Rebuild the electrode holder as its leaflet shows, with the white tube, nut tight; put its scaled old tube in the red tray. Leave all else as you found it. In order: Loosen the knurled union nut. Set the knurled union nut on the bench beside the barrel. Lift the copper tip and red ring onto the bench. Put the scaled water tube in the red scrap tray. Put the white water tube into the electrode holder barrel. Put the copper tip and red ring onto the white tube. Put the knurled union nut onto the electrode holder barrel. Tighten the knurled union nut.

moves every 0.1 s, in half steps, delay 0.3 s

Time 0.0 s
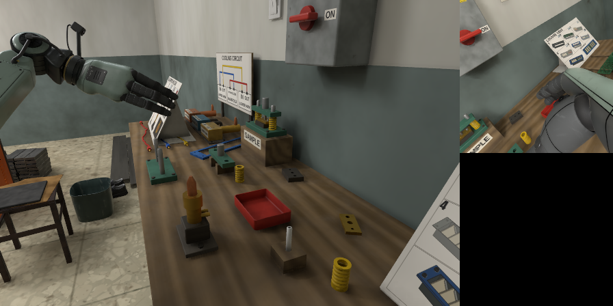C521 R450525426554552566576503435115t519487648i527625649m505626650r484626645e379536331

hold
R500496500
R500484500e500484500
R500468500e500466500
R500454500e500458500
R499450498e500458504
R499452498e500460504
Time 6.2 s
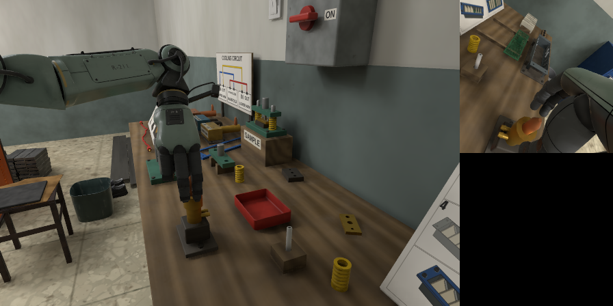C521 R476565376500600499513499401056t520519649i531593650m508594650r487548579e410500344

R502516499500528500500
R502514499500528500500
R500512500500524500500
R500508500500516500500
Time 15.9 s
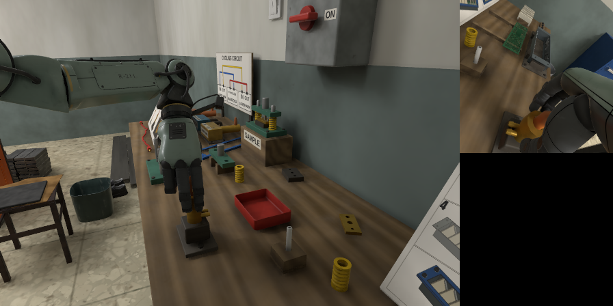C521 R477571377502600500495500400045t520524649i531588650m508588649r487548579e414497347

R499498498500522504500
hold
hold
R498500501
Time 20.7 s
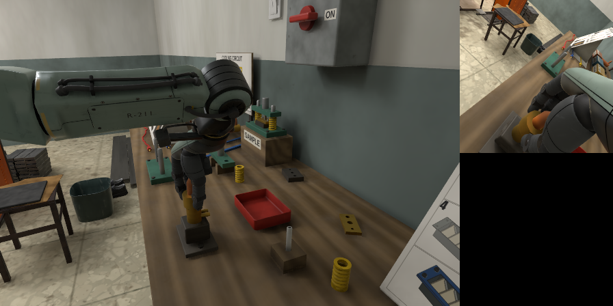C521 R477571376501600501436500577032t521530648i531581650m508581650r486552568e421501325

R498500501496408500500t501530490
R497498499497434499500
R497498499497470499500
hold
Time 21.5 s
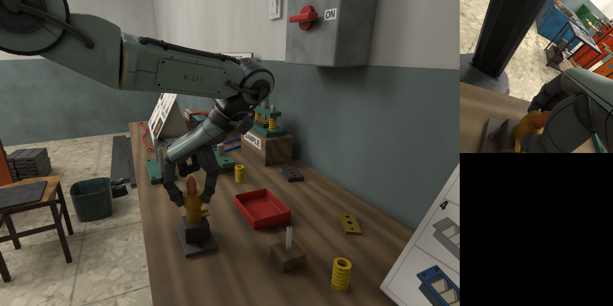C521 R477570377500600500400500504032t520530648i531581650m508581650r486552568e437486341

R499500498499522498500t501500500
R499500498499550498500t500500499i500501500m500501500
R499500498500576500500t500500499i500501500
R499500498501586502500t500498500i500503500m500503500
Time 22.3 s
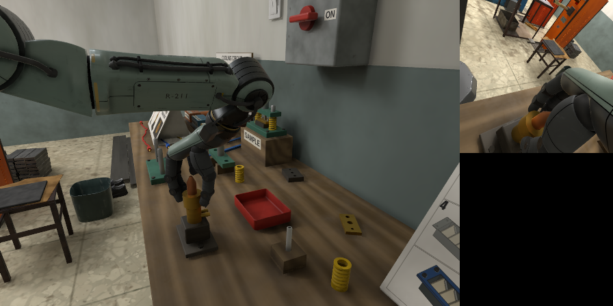C521 R477570377500600499427501568041t520526648i531586650m508585650r486551569e425499327

R499500498502588499500r500500505
R499500498502584499500t499501500i500499500
R499502498499578498500
R500502500499572498500r500500501
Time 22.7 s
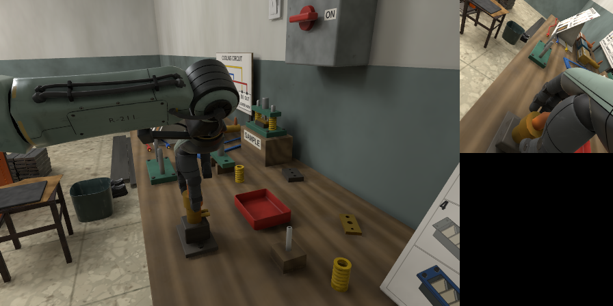C521 R477570377499600499486500599045t520524649i530588650m508588650r486548578e406509318

R500500500501568497500
R500502500501564497500
R499502498499560498500
R499500498499558498500
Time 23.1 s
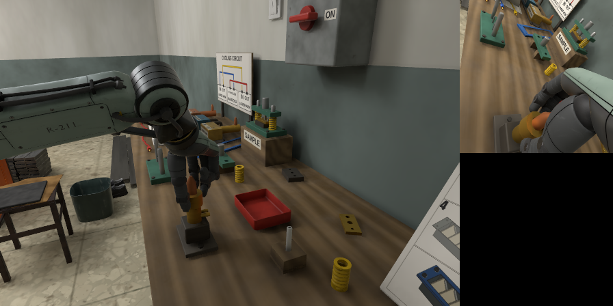C521 R477570377499600500541501591044t519524649i530588650m508588650r487549580e391513313

R500500500501554497500
R501500502499552498500
R498502501499550498500
R500502500499550498500
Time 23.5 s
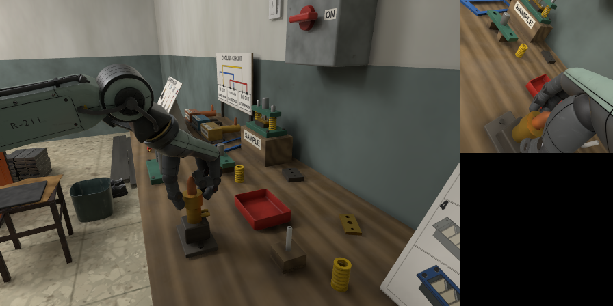C521 R477570376499600500576500565044t519524649i530588650m508588650r487549580e382514311

R500500500500552500500
R500500500500554500500
R500500500500554500500
R501500502498556501500
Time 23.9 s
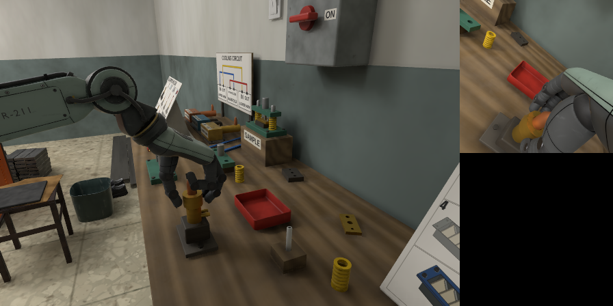C521 R477570376500600501595500530044t519524649i530588650m508588650r487549580e381514311

R501500502498562501500
R498502501498566501500
R498500501498570501500
R500500500498576501500
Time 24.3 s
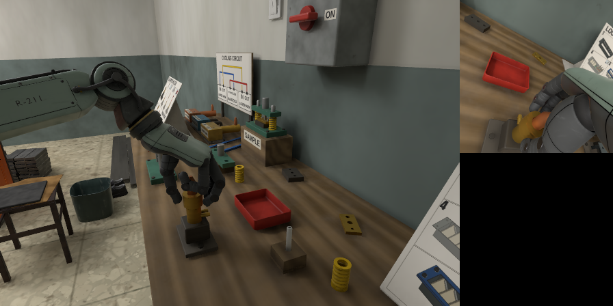C521 R477570376500600501599500486044t519524649i530587650m508588650r487549580e385513316

R500500500498582501500
R501500502498584501500
R501500502499586503500
R500500500499586503500
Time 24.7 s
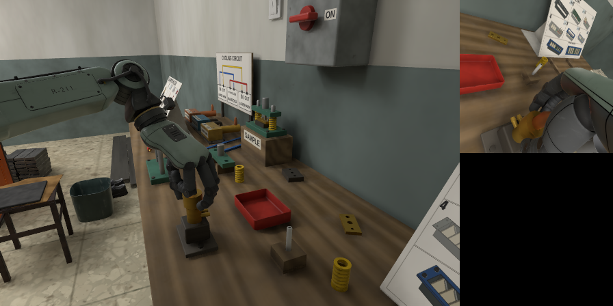C521 R477570376501600501575500434044t519524649i530587650m508588650r487549580e394510328

R500500500499584503500
R500498500500582504500
R500498500500582504500
R500498500500582504500
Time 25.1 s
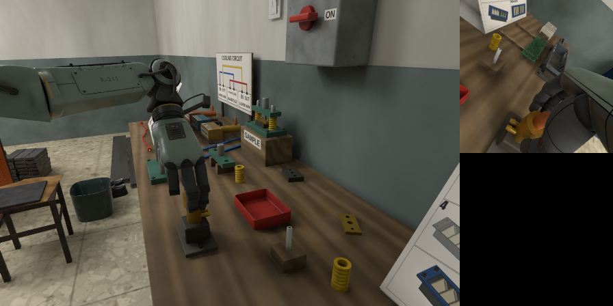C521 R477571377502600501520500402044t519524649i530587650m508588650r487549580e408502342

R500498500500578504500
R500498500500550504500
R499498498502518503500
R499498498501504502500
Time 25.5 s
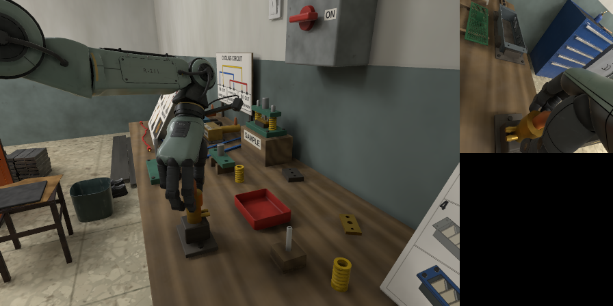C521 R477571377502600500460500408044t519524649i530587650m508588650r487549580e423490351

hold
hold
R500502500501498502500t500501500i500497500m500499500
R500502500t500505500i500494500m500495500
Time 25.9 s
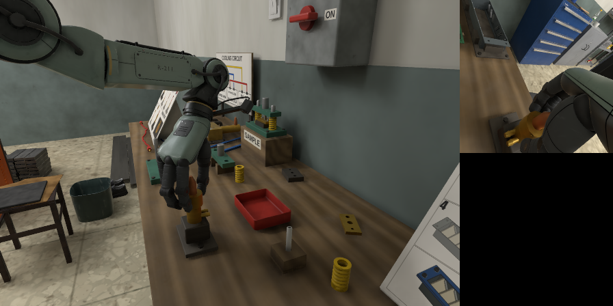C521 R477570376501600500452500412044t519524649i530587650m508588650r487549580e426489351

R500502500501498502500i500494500
R500500500501496502500t500504500i500494500m500495500
R500500500500488500500t500499500i500499500m500495500
R500502500500474500500m500495500
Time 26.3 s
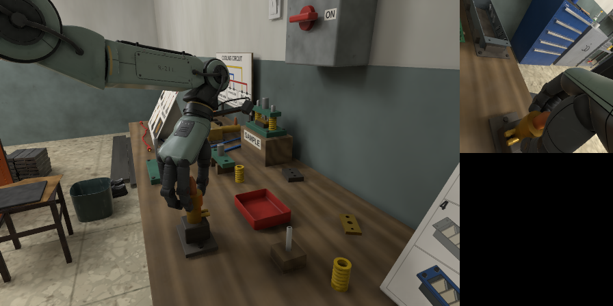C521 R477571377500600500453500412037t519527649i531583650m508584650r487549580e426488351

R498502501500448500500t501511498i499492498m500496498r500500499
R501500502499426498500t502524494i499487496m500492496r500500496
R501500502501418497500t503531491i498482495m500487494
R501500502502418499500r500500496
